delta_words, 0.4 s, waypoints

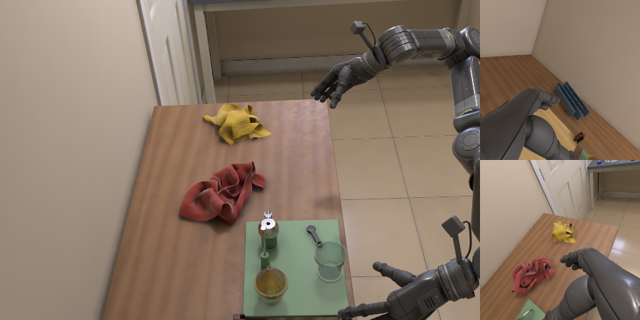R 147 855 1193, -65 63 -43, -27 34 90, 96, tips 15 -12 123, 21 106 124, 4 106 125, -13 107 122, -28 104 102. L 148 841 597, -66 50 56, 61 -9 79, 96, tips 15 12 123, 21 -106 124, 4 -106 125, -13 -107 122, -28 -104 102. Camera 1164, -5 66 75, 100 8 0

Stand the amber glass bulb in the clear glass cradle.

L left 5 down 5 away 6 tipnear 2 cw 3 tipleft 2 close 2t500496501i500505501m500505500r500505500l500503502
